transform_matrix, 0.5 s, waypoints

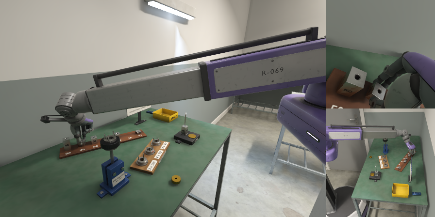R 888 -11 33, 0 0 -100, 49 -87 0, 19, tips 15 30 121, 23 64 123, 7 64 123, -8 30 73, -17 30 64. Base. Camera 392 490 400, 23 -91 -33, -97 -25 1
matrix: 0.872 0.490 -0.002 0.888 0.490 -0.872 -0.002 -0.011 -0.003 0.000 -1.000 0.033; gripper: 0.019; thumb: 0.015 0.030 0.121; index: 0.023 0.064 0.123; middle: 0.007 0.064 0.123; ring: -0.008 0.030 0.073; little: -0.017 0.030 0.064
base: 0.000 0.000 0.000

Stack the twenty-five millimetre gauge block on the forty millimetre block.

matrix: 0.744 0.668 -0.005 0.867 0.668 -0.744 -0.004 -0.021 -0.006 0.000 -1.000 0.083; gripper: 0.004; thumb: 0.017 0.050 0.114; index: 0.022 0.052 0.120; middle: 0.006 0.054 0.119; ring: -0.008 0.028 0.066; little: -0.015 0.031 0.059
